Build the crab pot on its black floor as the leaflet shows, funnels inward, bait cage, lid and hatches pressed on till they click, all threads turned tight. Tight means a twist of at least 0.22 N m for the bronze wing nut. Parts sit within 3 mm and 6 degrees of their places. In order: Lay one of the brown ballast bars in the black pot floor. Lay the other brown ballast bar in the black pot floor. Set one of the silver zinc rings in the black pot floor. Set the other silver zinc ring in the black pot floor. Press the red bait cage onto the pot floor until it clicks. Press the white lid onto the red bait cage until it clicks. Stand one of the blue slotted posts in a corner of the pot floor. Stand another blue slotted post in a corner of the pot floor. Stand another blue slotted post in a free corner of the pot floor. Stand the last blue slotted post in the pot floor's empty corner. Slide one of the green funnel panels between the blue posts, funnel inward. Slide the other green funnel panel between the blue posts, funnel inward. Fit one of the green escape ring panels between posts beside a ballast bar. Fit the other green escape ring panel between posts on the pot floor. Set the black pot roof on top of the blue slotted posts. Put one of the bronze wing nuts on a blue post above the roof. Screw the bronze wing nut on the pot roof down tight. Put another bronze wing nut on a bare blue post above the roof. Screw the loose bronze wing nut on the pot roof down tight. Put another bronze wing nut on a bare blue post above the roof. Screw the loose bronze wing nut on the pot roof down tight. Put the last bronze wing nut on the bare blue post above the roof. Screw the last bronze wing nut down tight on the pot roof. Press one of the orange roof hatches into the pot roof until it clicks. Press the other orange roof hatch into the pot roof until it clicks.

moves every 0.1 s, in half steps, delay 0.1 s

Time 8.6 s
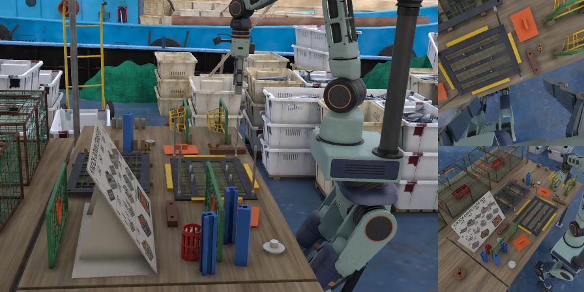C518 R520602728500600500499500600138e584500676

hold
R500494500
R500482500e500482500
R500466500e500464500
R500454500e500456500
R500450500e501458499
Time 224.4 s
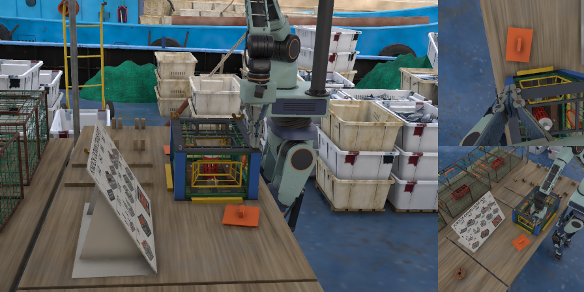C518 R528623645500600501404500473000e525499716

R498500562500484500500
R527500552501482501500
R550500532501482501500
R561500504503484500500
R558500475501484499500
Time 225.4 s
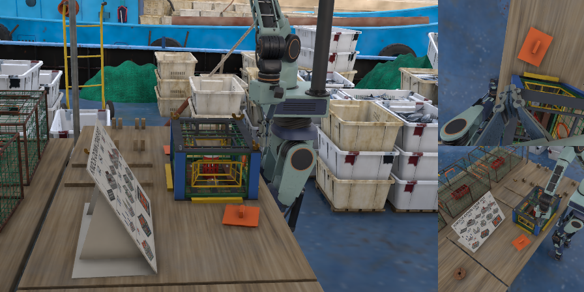C518 R536623645500600501417500444000e526501714

R442502519500484500500
R459500544500484500500
R482500558499484501500
R516500558499482501500
R544500543500482500500
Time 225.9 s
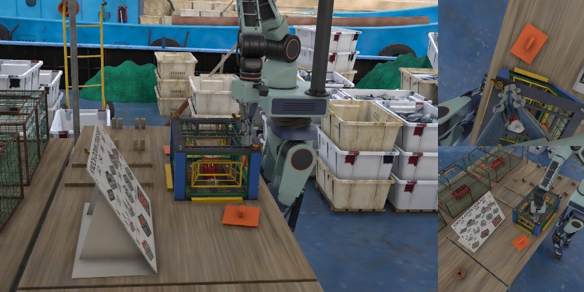C518 R526623653500600500426500432000e522497722

R558500518503484500500
R561500490503484500500
R546500459501482499500
R526502442500482497500
R490502439499484499500
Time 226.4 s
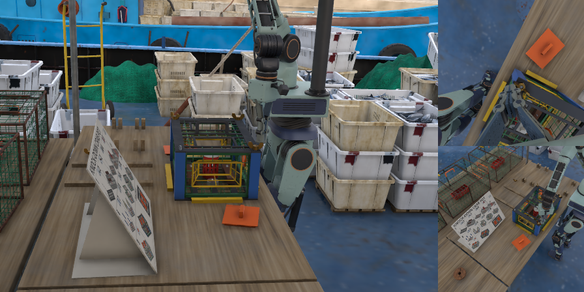C518 R538623653499600501437500422000e526497719

R461500451500484500500
R443500475500484500500e463522500
R441502506499482499500
R451500536497484500500
R471500555499484501500
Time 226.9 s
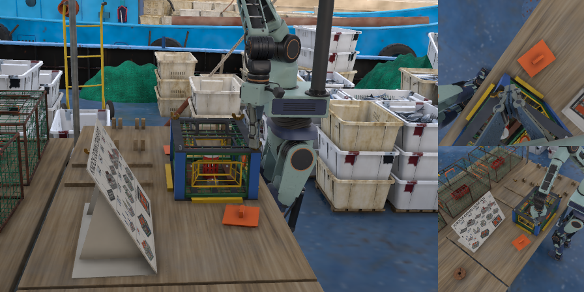C518 R528623645500600501452501413000e517502718

R506500559500482500500
R530500552501482501500
R550500529501484501500
R562500502500484500500
R552502478501486499500
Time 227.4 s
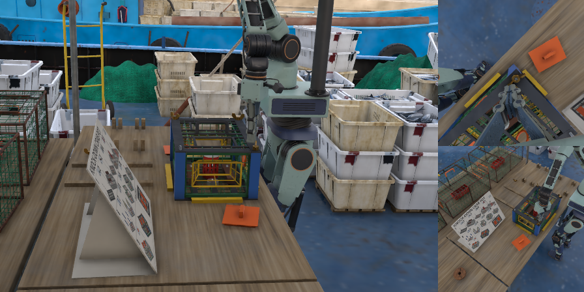C518 R532623657499600500464500407000e520497724

R539502466501488499500
R518500464501490499500
R505498472499492499500
R500490483
R497482494499500499536
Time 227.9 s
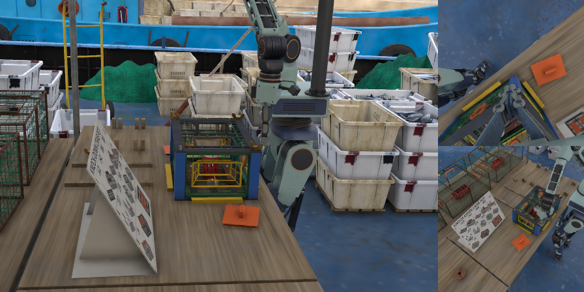C518 R540623650500600501474501403000e521501717

R484482502500500500500
R472486503
R468494505
R468498505
R480500503
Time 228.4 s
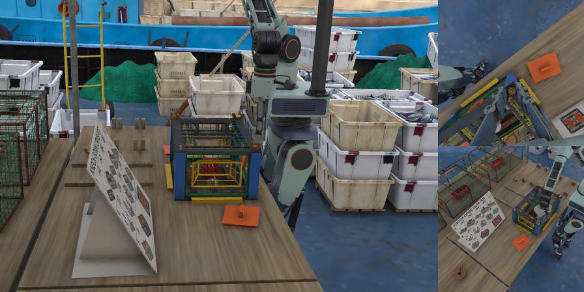C518 R535620650500600500475500403032e519500720

hold
hold
hold
hold
R500502500500510500500
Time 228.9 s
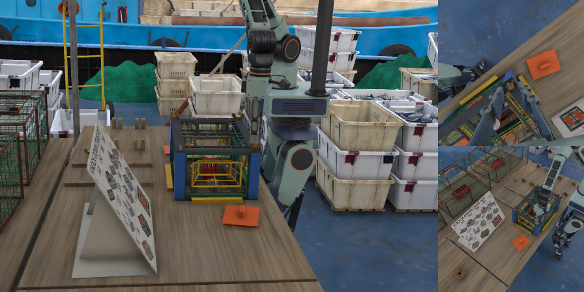C518 R533620650500600501475500403036e519500721

R500506500500518500500
R501508501500522500500
R501508501500522500500
R501510501500522500500
R501514501500522500500
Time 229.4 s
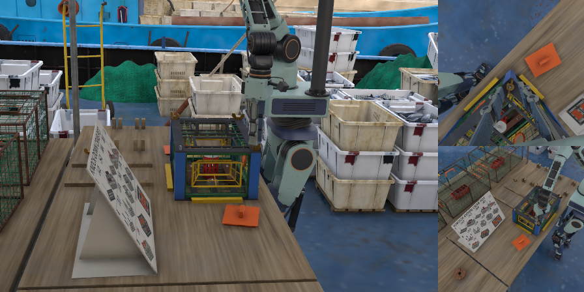C518 R533621651500600501458500409036e520499720

R501520501500516500500
R501524501500508500464
R500516500
hold
hold
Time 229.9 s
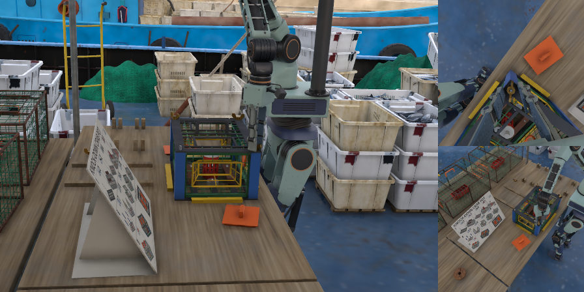C518 R533626651500600501450501414029e520501718

hold
hold
R500500500500506500500
R499500499500528500500
R499500499500554500500
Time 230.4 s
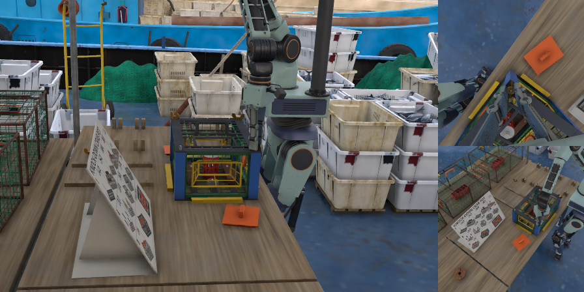C518 R533626651500600501448501414017e520501718

R499500499500566500500
R499500499500566500500
R499500499500564500500
R499500499500564500500
R499500499500564500500
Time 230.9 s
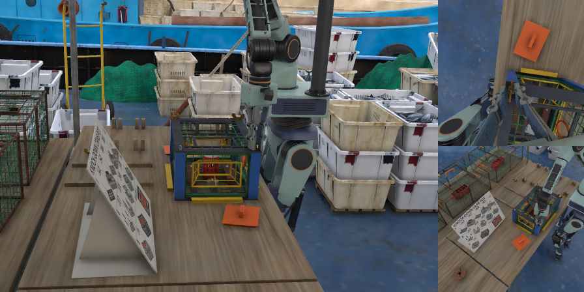C518 R533626651500600501411501454017e526498717

R499500499501566501500
R499500499501566501500
R499500499499562501500
R499500499499538501500
R499500501500514500500
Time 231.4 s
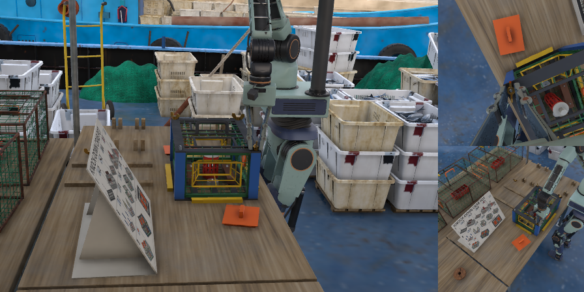C518 R533626651500600501400500510018e531497715

hold
R499500501500502500500
R499500501500502500514
hold
hold
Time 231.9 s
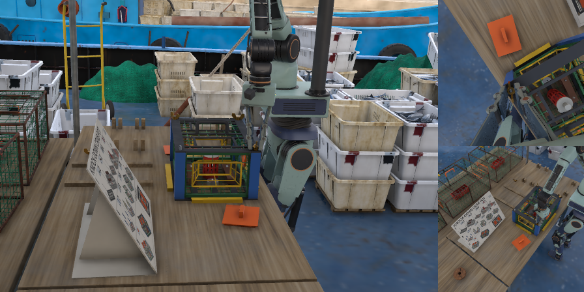C518 R533626651500600501401500516021e532497715

hold
R501496499
R501478499
R497460503
R473448516500504500500
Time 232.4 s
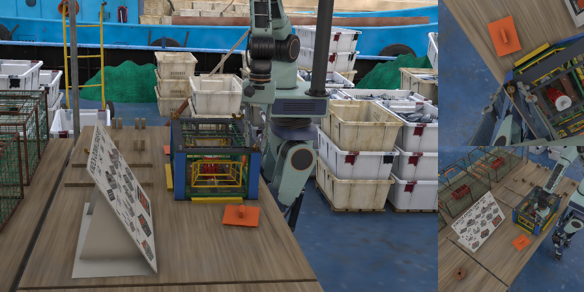C518 R533623651500600501401500516032e532496716

R444444532501510501510
R417450545501512501500
R403464550500512500500
R394476553501512501500
R394488553501512501500
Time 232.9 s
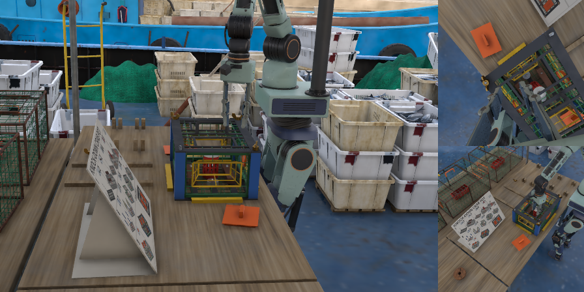C518 R514611661500600501403499525042e531489729

R392496553501510501500
R392504553501508501500
R390510555501508501500
R393516555501506501500
R396520552501504501500
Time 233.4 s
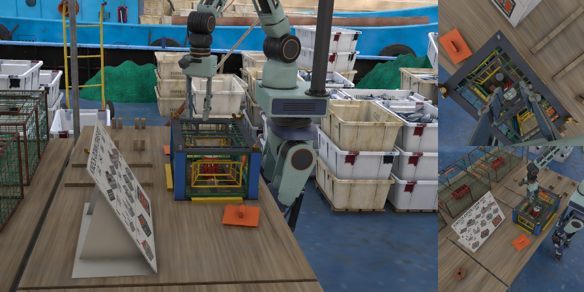C518 R482611677499600502406499534042e521491737

R394526553503504503500
R396528552501504504500
R397532553
R397534553
R396536555
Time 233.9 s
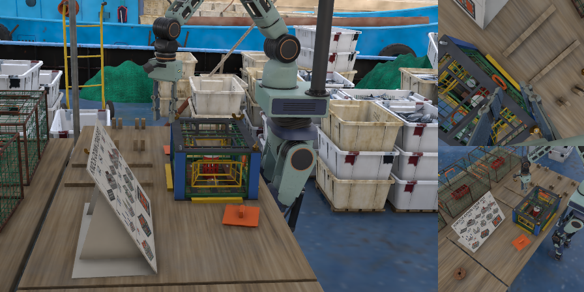C518 R457619691498600503407497536042e510496739

R399538555500502503500
R403540556
R401542557e441552523
R404542557500500503500e445554525
R403542559e448560522
